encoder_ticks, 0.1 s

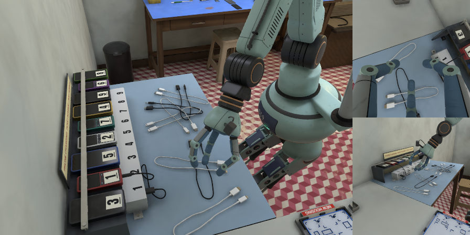R joints -35 12 118 7 4 76, 434 334 137, 46 42 -79, 64 -77 -4, 56, tips 0 -36 147, 31 18 147, -31 18 147. Torso joints 203. Base. Camera 615 729 672, -18 -73 -66, -97 25 0
1654,2180,3388,2132,2097,2916,56,0,-36,147,31,18,147,-31,18,147,203,0,0,2048

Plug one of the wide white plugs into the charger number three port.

1648,2198,3353,2172,2196,2703,56,0,-36,147,31,18,147,-31,18,147,203,0,0,2048
